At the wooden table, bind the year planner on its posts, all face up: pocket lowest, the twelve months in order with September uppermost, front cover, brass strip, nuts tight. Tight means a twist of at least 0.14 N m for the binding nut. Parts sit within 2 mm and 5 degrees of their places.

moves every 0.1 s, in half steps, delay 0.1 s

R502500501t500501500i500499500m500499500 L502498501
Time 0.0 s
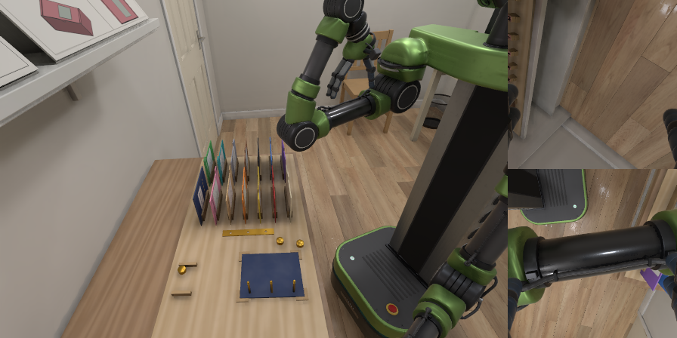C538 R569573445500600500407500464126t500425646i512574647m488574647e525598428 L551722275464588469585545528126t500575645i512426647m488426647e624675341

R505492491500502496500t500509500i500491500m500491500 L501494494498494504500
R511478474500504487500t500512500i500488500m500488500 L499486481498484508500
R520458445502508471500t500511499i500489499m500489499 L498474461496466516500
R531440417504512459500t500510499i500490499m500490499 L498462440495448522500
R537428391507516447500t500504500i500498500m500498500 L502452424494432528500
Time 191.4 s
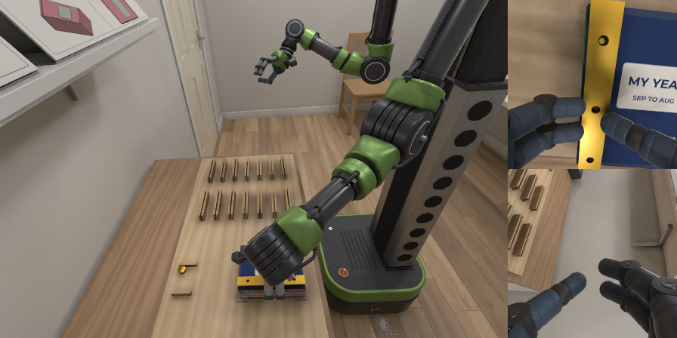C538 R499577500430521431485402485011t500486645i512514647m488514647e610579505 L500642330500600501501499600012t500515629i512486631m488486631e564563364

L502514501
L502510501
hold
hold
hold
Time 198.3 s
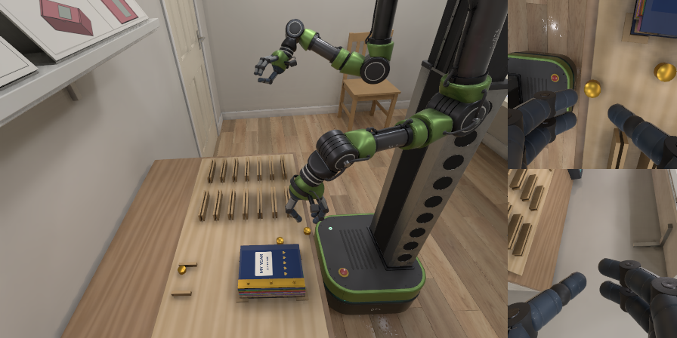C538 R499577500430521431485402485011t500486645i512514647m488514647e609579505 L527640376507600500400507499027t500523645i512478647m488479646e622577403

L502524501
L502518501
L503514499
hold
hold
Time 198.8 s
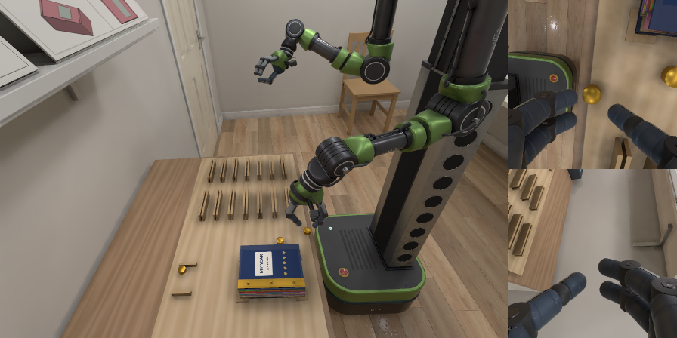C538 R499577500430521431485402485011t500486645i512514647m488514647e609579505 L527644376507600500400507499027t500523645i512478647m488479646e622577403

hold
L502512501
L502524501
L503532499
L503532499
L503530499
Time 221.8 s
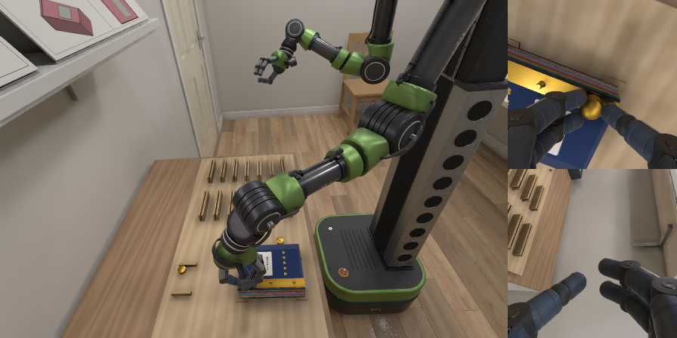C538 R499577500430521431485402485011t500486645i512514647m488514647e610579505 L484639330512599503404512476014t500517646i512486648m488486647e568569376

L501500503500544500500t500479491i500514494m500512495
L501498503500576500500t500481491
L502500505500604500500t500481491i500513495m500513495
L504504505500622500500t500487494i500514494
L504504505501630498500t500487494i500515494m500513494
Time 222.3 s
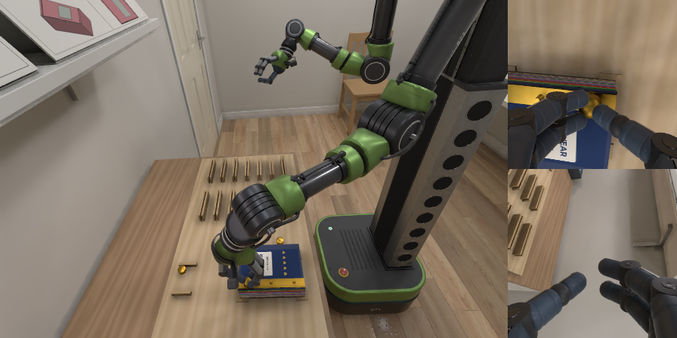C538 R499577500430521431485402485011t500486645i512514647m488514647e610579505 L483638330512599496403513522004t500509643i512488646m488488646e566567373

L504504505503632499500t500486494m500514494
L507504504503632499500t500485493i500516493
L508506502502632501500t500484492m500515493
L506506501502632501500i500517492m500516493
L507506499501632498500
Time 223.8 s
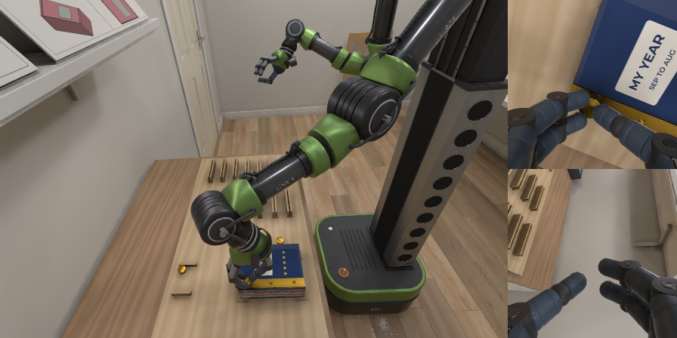C538 R499577500430521431485402485011t500486645i512514647m488514647e609579505 L485638330487599498598513516003t500509643i512489646m488488646e547553367

L498508495498632499500
L498508495498632499500
L497508496497632501500
L496508498497632501500
L496508498497632501500
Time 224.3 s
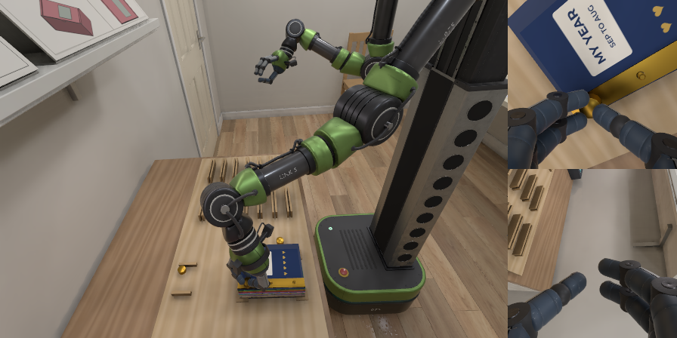C538 R499577500430521431485402485011t500486645i512514647m488514647e610579505 L485638329492599510563513423003t500509643i512489646m488488646e555561374

L496508500497632501500
L496508500497632501500
L496508503497632501500
L497508505499630502500
L499508506499616502500
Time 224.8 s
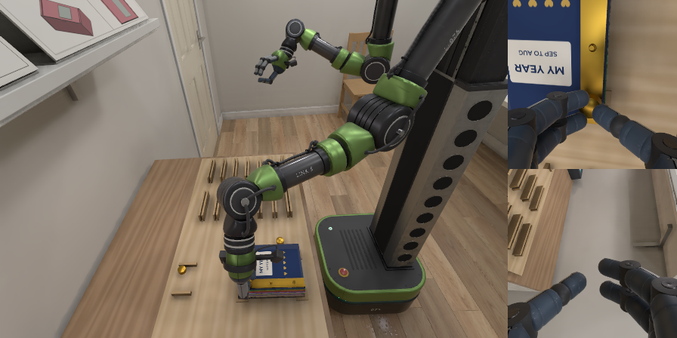C538 R499577500430521431485402485011t500486645i512514647m488514647e610579505 L484638329503599513483513402003t500509643i512489646m488488646e562566377

L500508504499594502500
L502508505499560502500
hold
L503508504499512502500
hold
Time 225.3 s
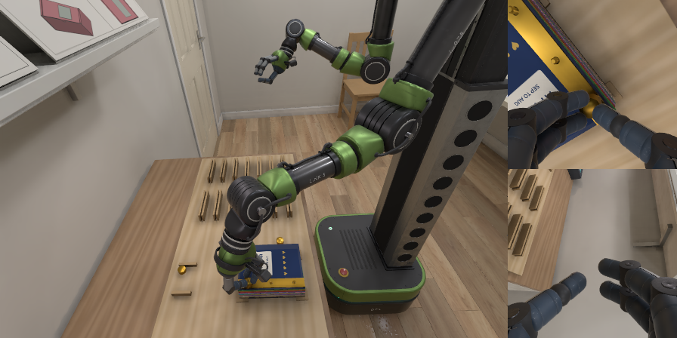C538 R499577500430521431485402485011t500486645i512514647m488514647e610579505 L484638329509599508430512430003t500509643i512489646m488488646e567569377

hold
hold
L503506504t500485493i500515493m500514493
L504504505t500496498i500506497m500505497
L504500505t500508502i500495500m500495500
L503494504502496501500t500513503i500491500m500491500
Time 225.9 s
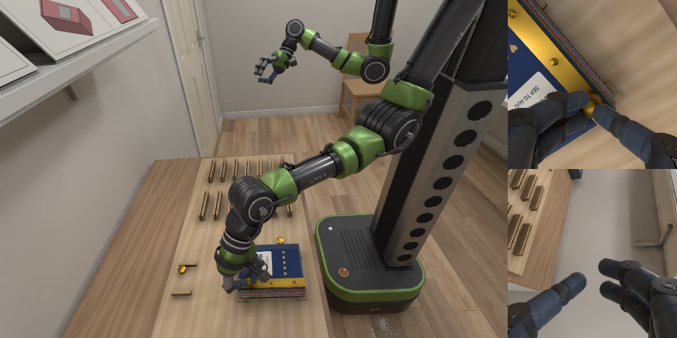C538 R499577500430521431485402485011t500486645i512514647m488514647e610579505 L484638329509599508429512431004t500509642i512489646m488488646e567569377

L504490502502476501500t500514504i500490501m500490501
L503486499500448500500t500512503i500494501m500494501
L504486497500410500500t500503500
L504490497500380500500
L504494497500360500500t500498499
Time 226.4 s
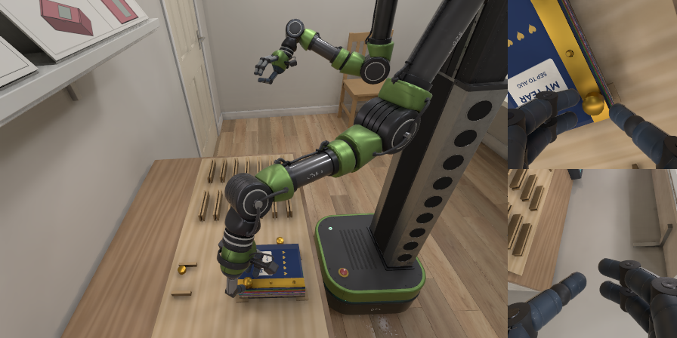C538 R499577500430521431485402485011t500486645i512514647m488514647e610579505 L484637330504599512465513407027t500523646i512480647m488479647e565568378

L505496498498352499500
L505496498498350499500t500499500
L506496501498350499500
L506496501498350499500
L507498504499350497500
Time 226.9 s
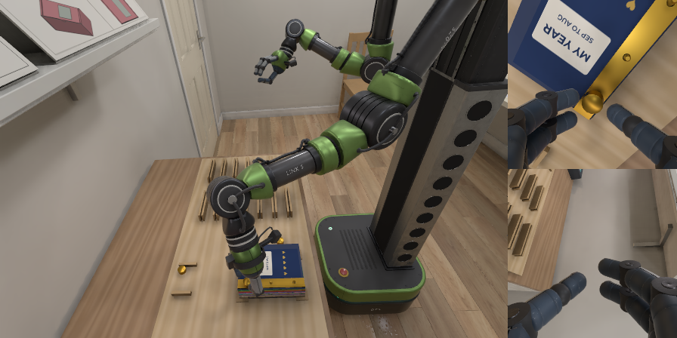C538 R499577500430521431485402485011t500486645i512514647m488514647e610579505 L485636330492599510557513419025t500522645i512480647m488479647e557563375

L507498504501350498500
L506498506501350498500
L503496506501350498500
L503496506503350499500
L502496505503350499500
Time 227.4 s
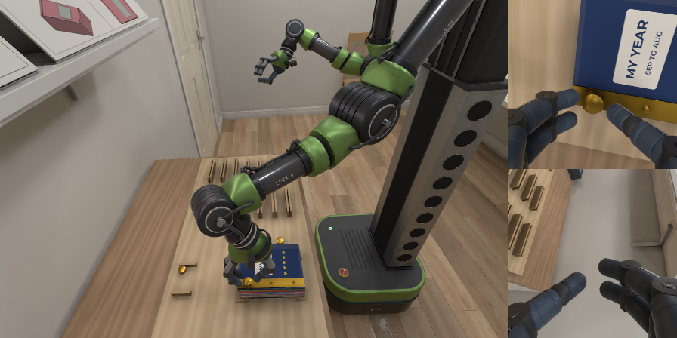C538 R499577500430521431485402485011t500486645i512514647m488514647e610579505 L485637330487599497598513514025t500522645i512480647m488479647e549555369

L501498507503350499500
L499496506502348501500
L499498506502348501500
L498498504502348501500
L496498503504350502500
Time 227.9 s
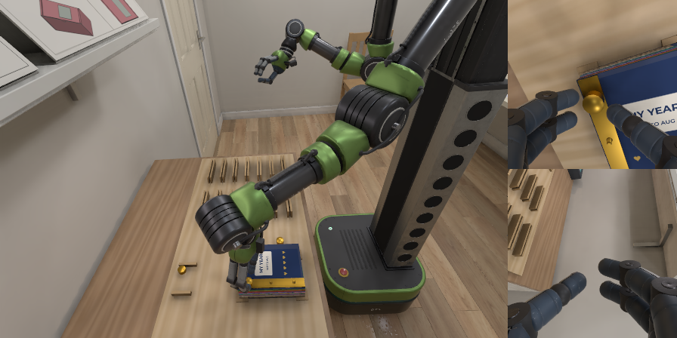C538 R499577500430521431485402485011t500486645i512514647m488514647e610579505 L484637331497599487532513594025t500522645i512480647m488479647e551556365

L497498501501350503500
L497498501501350503500
L497498501501350503500
L498500499500350504500
L499502497498350504500
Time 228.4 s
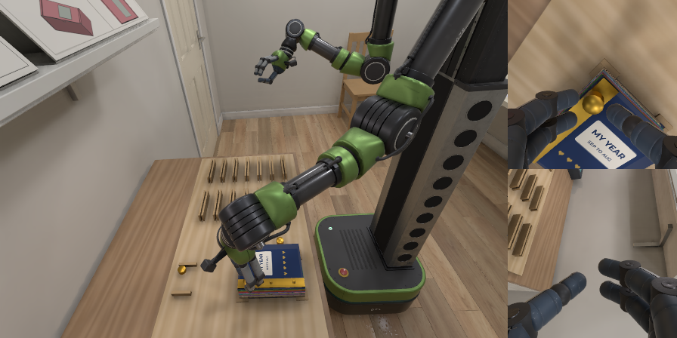C538 R499577500430521431485402485011t500486645i512514647m488514647e610579505 L484637330511599492424513563025t500522645i512480647m488479647e563565370

L499504497498352504500
L501504498498368504500
L501506498498392504500
L501508498498432504500
L502510501
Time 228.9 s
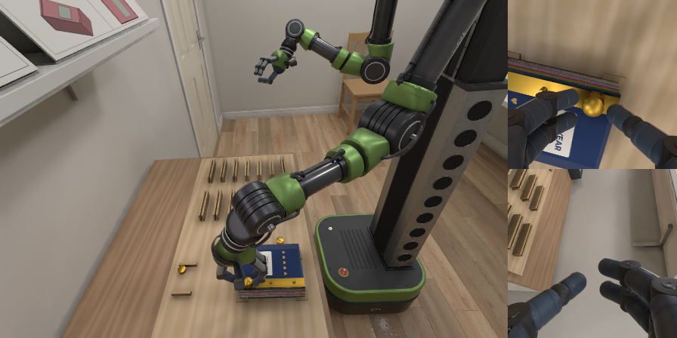C538 R499577500430521431485402485011t500486645i512514647m488514647e610579505 L484638330512599503403512481025t500522645i512480647m488479647e568569376

hold
hold
hold
hold
Lt500496500i500505500m500505500
Li500506500
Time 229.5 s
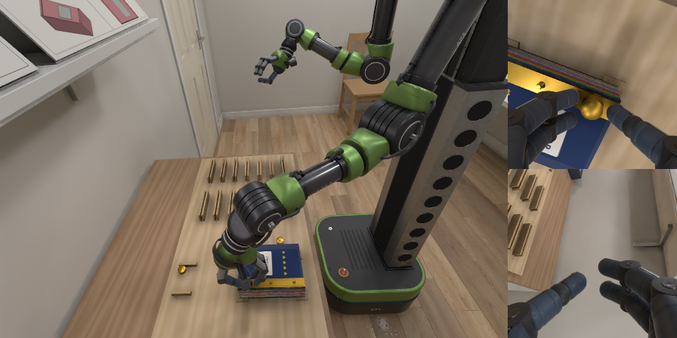C538 R499577500430521431485402485011t500486645i512514647m488514647e610579505 L484639330512599503404512476025t500522645i512480647m488479647e568569376

Lt500495500i500506500m500506500
Lt500495500i500506500m500506500
Lt500498500i500506500m500506500
Lt500501500i500501500m500506500
Lt500494498i500505498m500504498
Lt500485494i500511495m500510495
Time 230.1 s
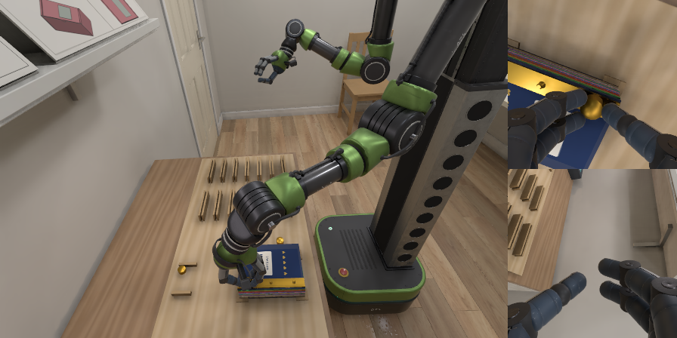C538 R499577500430521431485402485011t500486645i512514647m488514647e610579505 L484639330512599503404512476014t500518646i512487648m488487648e568569376

Lt500482492i500513494m500511494
Lt500485494i500510496m500509496
L504502500500502500500t500493498i500508497m500507497
L502502501501520498500t500494498m500508497
L502504501501544498500t500493497i500509496m500509496
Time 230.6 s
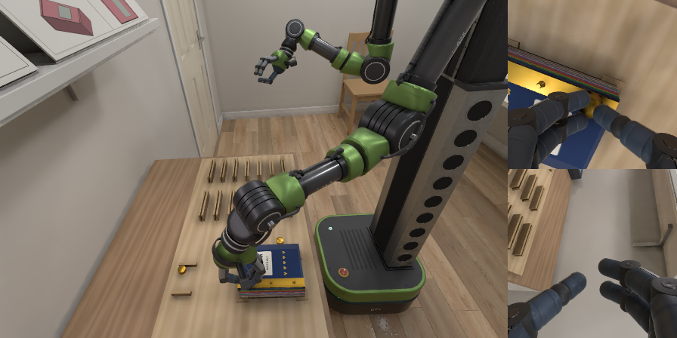C538 R499577500430521431485402485011t500486645i512514647m488514647e610579505 L484638330511599502403512476003t500509642i512489646m488489646e568569376

L503504504501578498500t500492497i500510496m500510496
L503504504500604500500
L503504504500622500500t500491496i500511495m500511495
L504504505500630500500
L504504505500632500500t500489495i500513494m500512494
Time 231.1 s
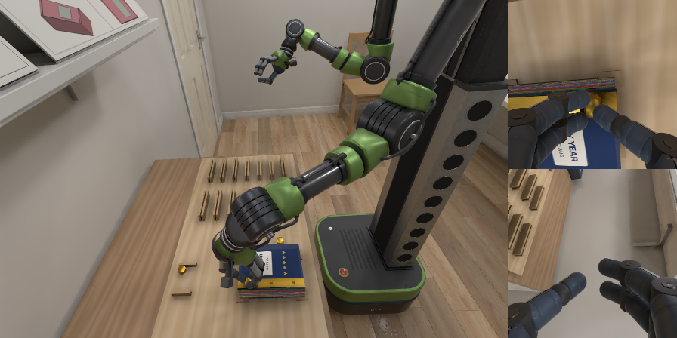C538 R499577500430521431485402485011t500486645i512514647m488514647e610579505 L484639330512599494409513539003t500509642i512489646m488489646e564566372

L505504503502632501500
L505504503502632501500t500488495i500514494m500513494
L506506501503632499500t500487494i500515493m500514494
L506506501501632498500
L507506499501632498500t500486493i500516493m500515493
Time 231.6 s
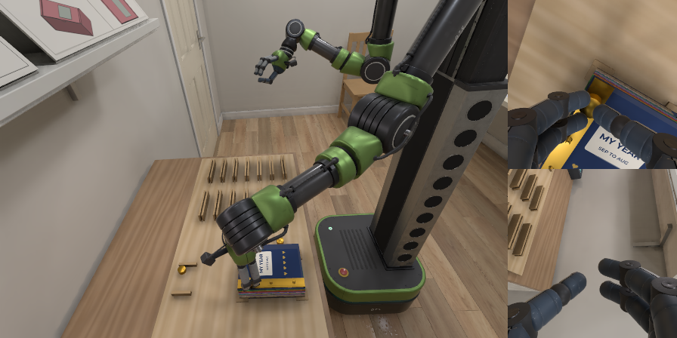C538 R499577500430521431485402485011t500486645i512514647m488514647e610579505 L484639331502599487479513597003t500509642i512489646m488489646e556559366

L505506498501632498500
L506506497501632498500t500485492i500517492m500516492
L506506497501632498500
L506506497501632498500
L505506496499632497500
